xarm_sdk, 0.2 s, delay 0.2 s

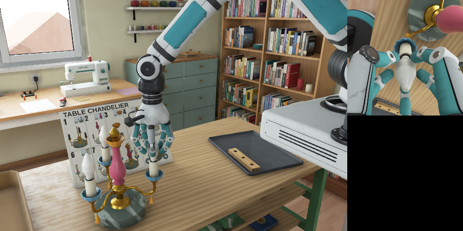R 389 421 236, 0 0 -100, 87 -49 0, 40, tips 0 -28 146, 26 -9 146, 16 22 146, -17 23 147, -27 -9 147. Base. Camera -332 748 628, 82 -46 -34, -49 -87 -1
arm.set_servo_cartesian([388.6, 421.0, 235.5, 180.0, -0.2, 61.0])
arm.set_gripper_position(215)
arm.move_thumb(0.0, -28.1, 146.2)
arm.move_index(26.5, -9.0, 146.2)
arm.move_middle(16.2, 22.2, 146.3)
arm.move_ring(-16.5, 23.0, 146.5)
arm.move_little(-26.6, -8.9, 146.6)
base.move(0.0, 0.0, 0.0)

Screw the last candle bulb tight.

arm.set_servo_cartesian([388.8, 420.7, 235.1, 179.9, -0.1, 107.1])
arm.set_gripper_position(168)
arm.move_thumb(0.0, -24.7, 146.2)
arm.move_index(22.5, -7.1, 146.2)
arm.move_middle(13.1, 18.6, 146.4)
arm.move_ring(-14.1, 19.6, 146.5)
arm.move_little(-22.4, -7.3, 146.6)
base.move(0.0, 0.1, 0.0)
